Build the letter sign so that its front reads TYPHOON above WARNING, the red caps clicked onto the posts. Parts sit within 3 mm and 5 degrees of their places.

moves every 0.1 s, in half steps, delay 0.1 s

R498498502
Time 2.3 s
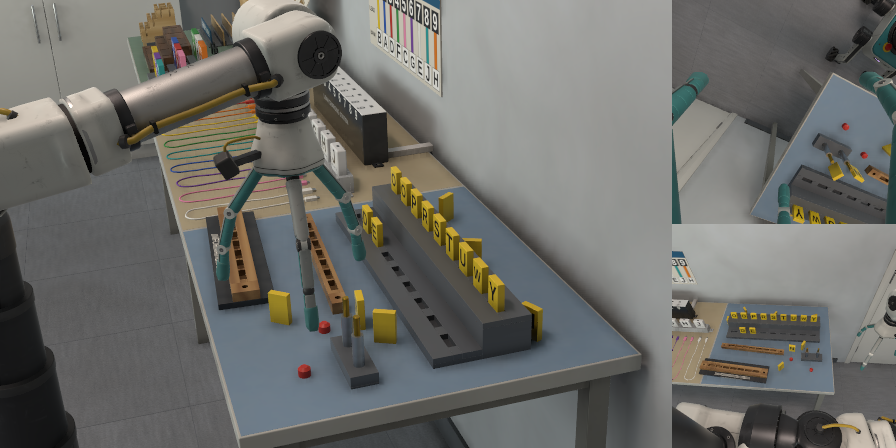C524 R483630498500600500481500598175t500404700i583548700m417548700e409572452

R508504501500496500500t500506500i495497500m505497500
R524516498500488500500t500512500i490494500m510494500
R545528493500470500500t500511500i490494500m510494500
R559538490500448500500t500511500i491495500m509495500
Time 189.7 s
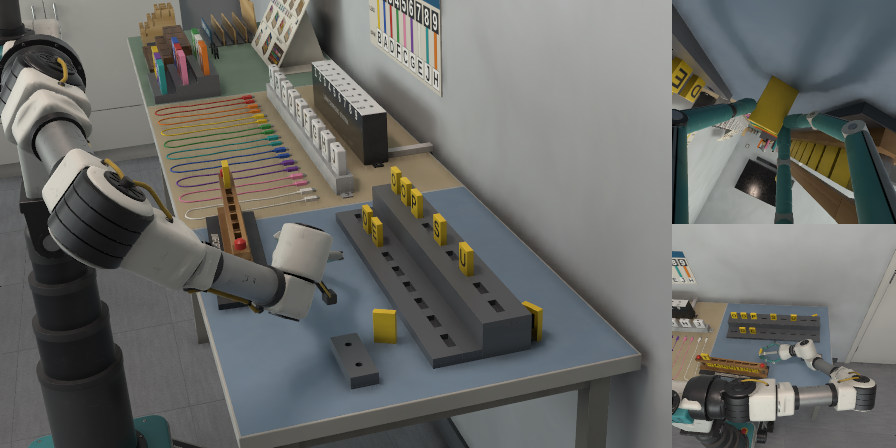C524 R473691629489550586401500488022t500459700i503504698m494503699e425611511

hold
Rt500489501i505503500m495503500
Rt500488500i504503499
Rt500488501i505503500m495503500
Rt500492499i504502501
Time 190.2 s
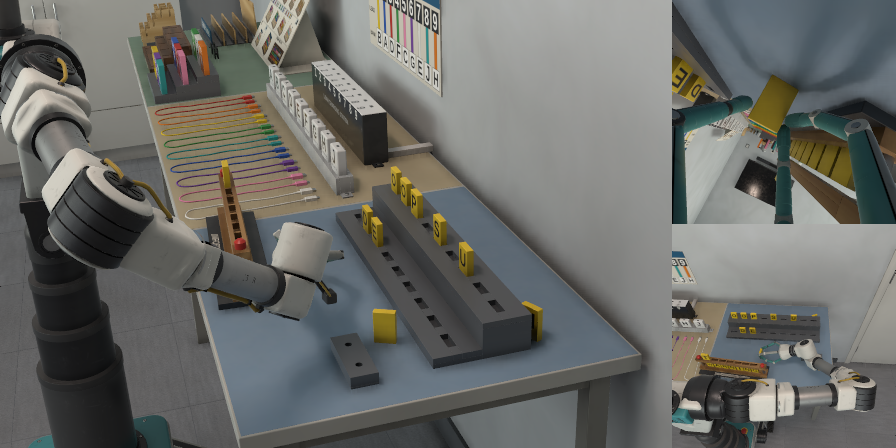C524 R473691629489550586401500488032t500451701i507505698m491505699e425611511

Rt500497499
Rt500501499i502500501
hold
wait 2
R496474501
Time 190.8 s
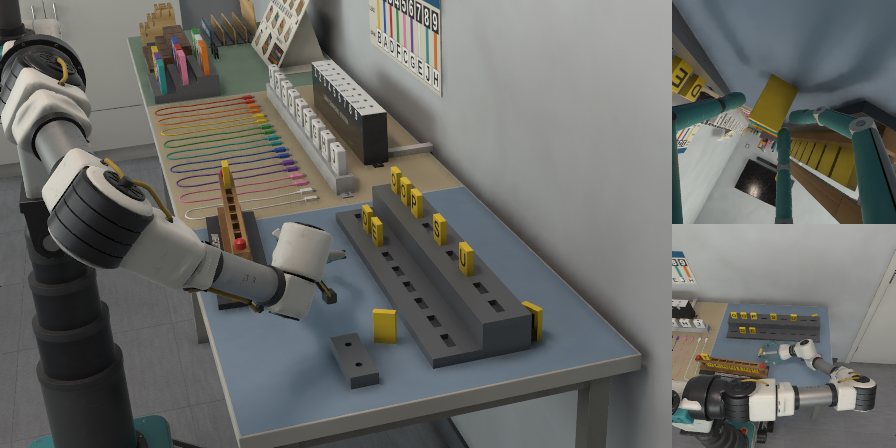C524 R473691629489550586401500488040t500446700i511507699m489506699e425611511

R496450501
R498428502
R498422502498500500500
R499434506486498498500
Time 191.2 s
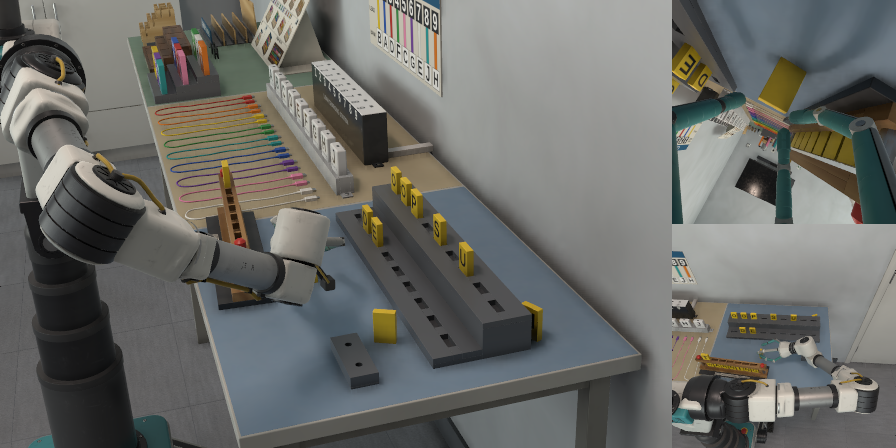C524 R473683629489550586401500488040t500446700i511507699m489506699e423609510

R501450510470498496500
R504466519448498493500
R507478521431500491500
R513486524417500489500
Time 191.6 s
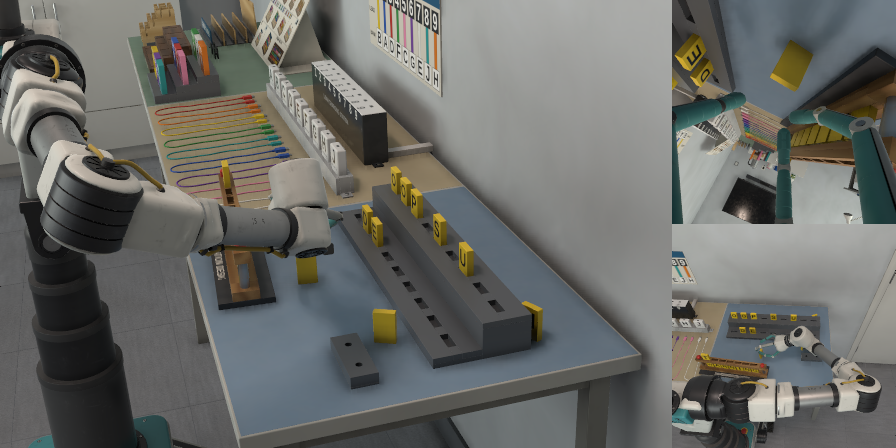C524 R473676631489569571401500486040t500446700i511507699m489506699e426606511

R517492524409502488500e636480583
R521496525405504485500
R519498525407504484500
R515500522421504486500
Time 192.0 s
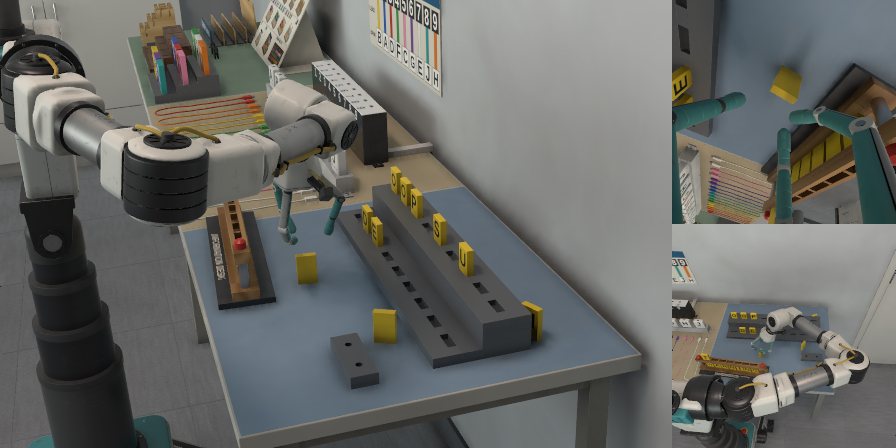C524 R475677632494593535401498486040t500446700i511507699m489506699e443604522

R508502517439502490500
R503506510461500493500
R499508504476500497500
R500506502
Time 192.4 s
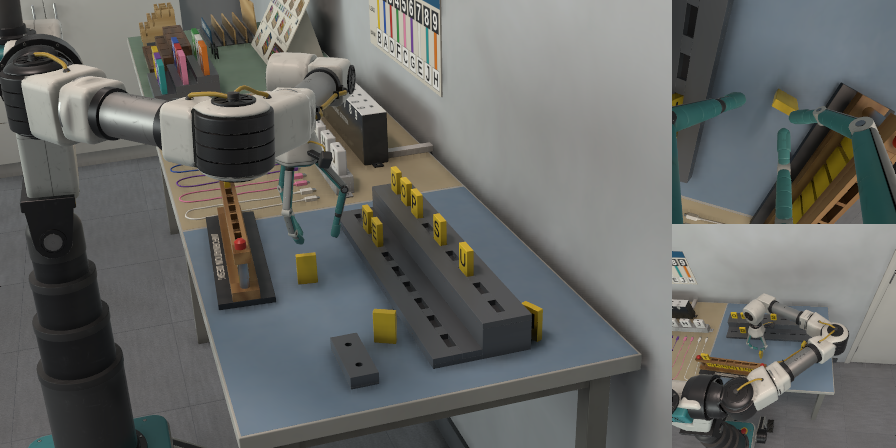C524 R478679632500600502401500488040t500446700i511507699m489506699e464599543

hold
hold
hold
R496500499500486500500t500502500i515508501m486509501
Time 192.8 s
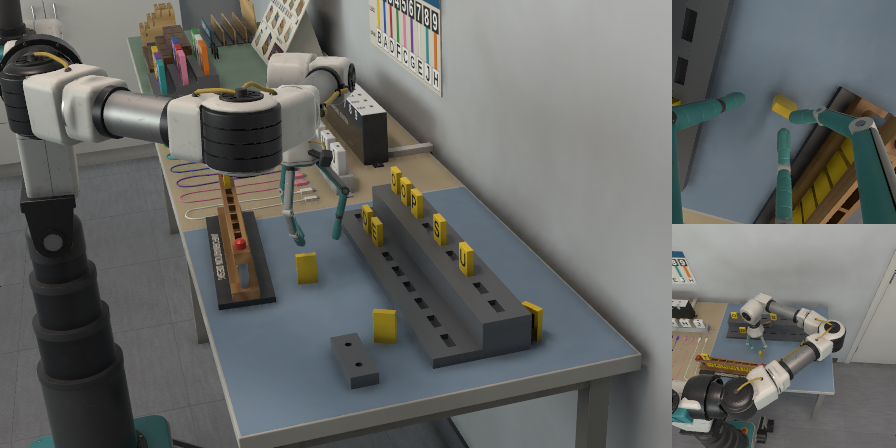C524 R478680632499600500401499488040t500446700i511507699m489506699e465599545

R496500497500470498500t500508500
R497500496500446498500t500512500i511506500m489506500
R497500496500428500500t500512500e493494489
R498502498500416500500t500512500
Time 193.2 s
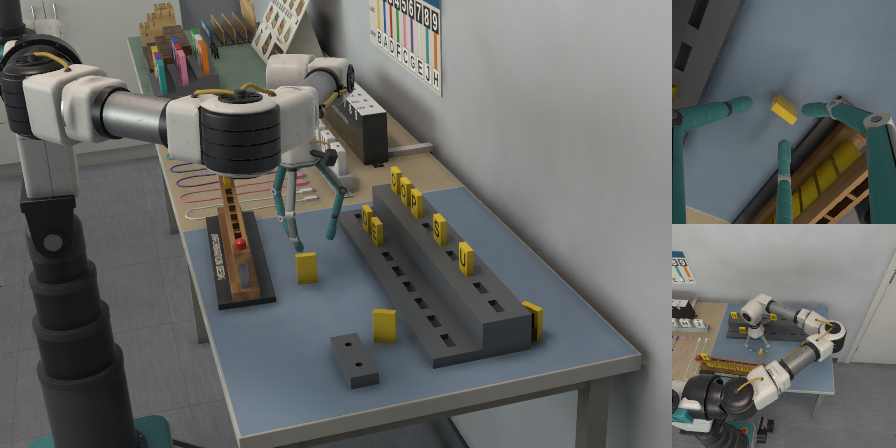C524 R478680631500600500405500469055t500457700i525515700m475515700e465599544

R498502498500410500500t500507500m501500500
R496504499500408500500t500504499i494496498m506496498
R496504497500406500500t500502500i500500499m500501500
R498504500500406498500t500503500i499499500m501499500
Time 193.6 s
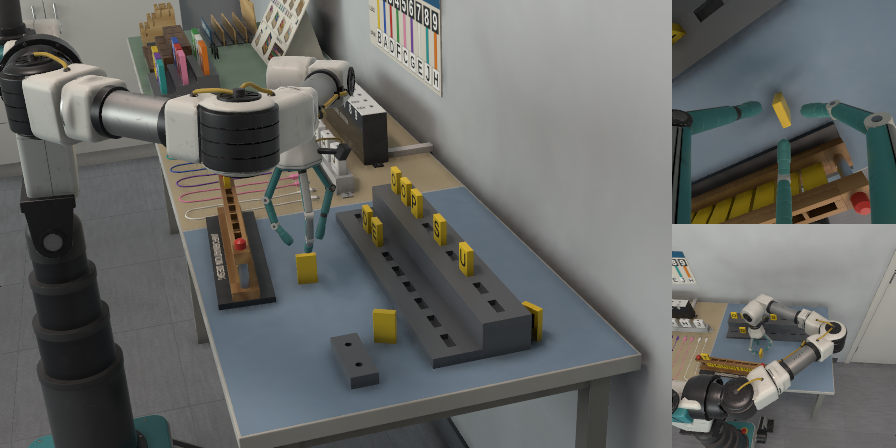C524 R478681631500600500432500427044t500466699i523513699m478513699e464598544

R498502500500406498500t500508498i493496498m507496498
R498502500500408498500t500501500i501501501m499501500e495498493
R498502500500412500500t500500501i504503501m495503501
R498502500500428500500
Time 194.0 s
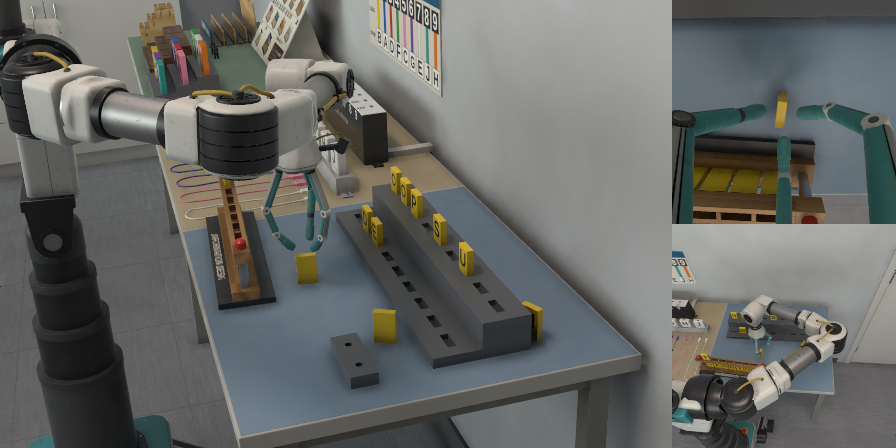C524 R478682630500600500479500402040t500470699i522513699m478513699e464599543

R498504502500444500500
R498506502500464500500
R498506502
R498504502500492500500
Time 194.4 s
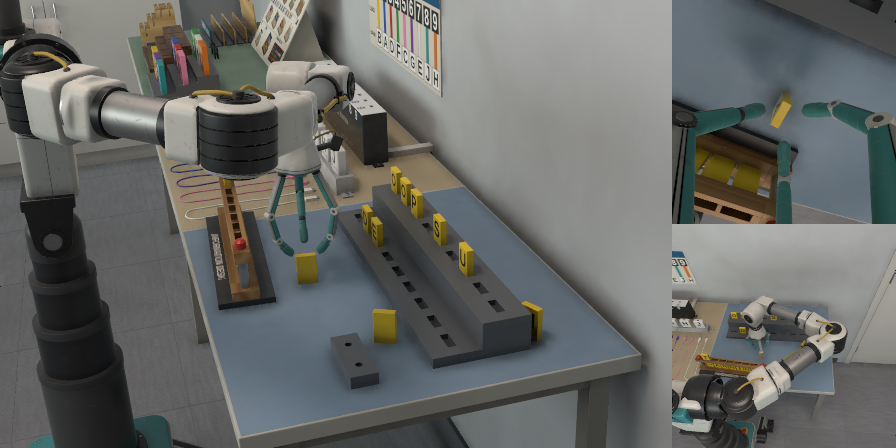C524 R478683630500600500509500400046t500470700i525515699m474515699e464599543

hold
hold
hold
R496514501t500503500i498499500m502499500
R496530501t500506500i496498500m504497500
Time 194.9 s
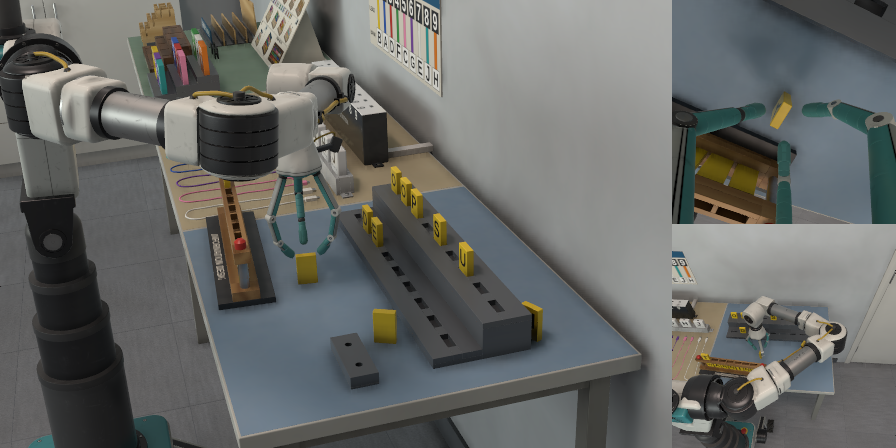C524 R478683630500600500511500401046t500470700i525515699m474515699e464599543

R498542502t500506500i496498500
R498546502t500506500i496498500m504498500
R498536502t500506500i497498500m504498500
R498526502t500506500i497497500m504498500
